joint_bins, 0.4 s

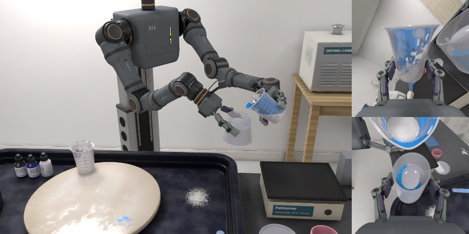R joints 26 -6 96 18 -71 -25, 690 -104 227, 74 37 -56, 45 -89 1, 77. L joints 49 -9 46 -101 46 -134, 779 -44 286, 62 -79 -1, -49 -38 -78, 64. Torso joints 841. Camera 1354 -898 748, -71 56 -43, 63 77 -3

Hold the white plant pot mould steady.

128 128 128 128 128 128 173 126 126 136 120 128 108 142 128
